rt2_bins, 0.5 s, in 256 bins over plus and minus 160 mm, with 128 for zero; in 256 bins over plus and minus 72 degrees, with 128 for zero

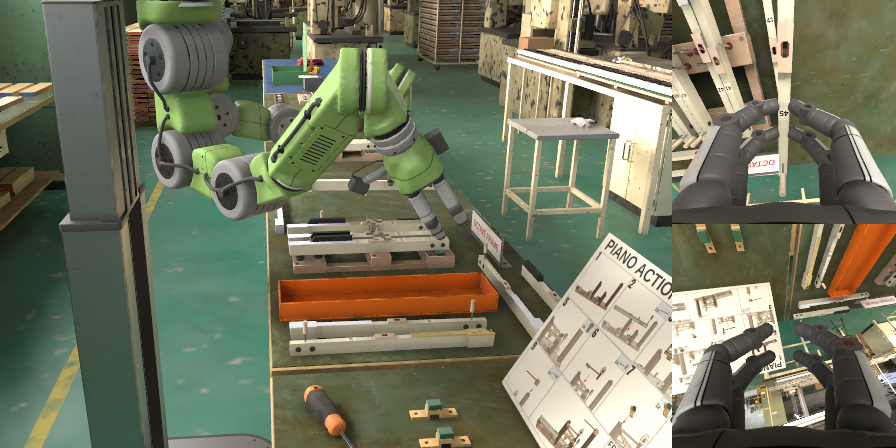R 469 -463 310, 53 24 -82, -8 97 24, 22, tips 18 -19 146, 18 19 146, -18 19 146, -18 -19 146. L 551 312 143, 2 1 -100, 17 99 1, 6, tips 18 10 146, 18 -11 146, -18 -11 146, -18 11 146. Base. Camera 218 -1373 634, 9 94 -34, 99 -10 0

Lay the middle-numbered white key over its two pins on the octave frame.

0 128 128 128 128 128 128 211 128 128 128 128 128 128 128 128 128 128 128 128 114 29 125 128 127 142 255 128 128 128 128 128 128 128 128 128 128 128 128 128 128 128
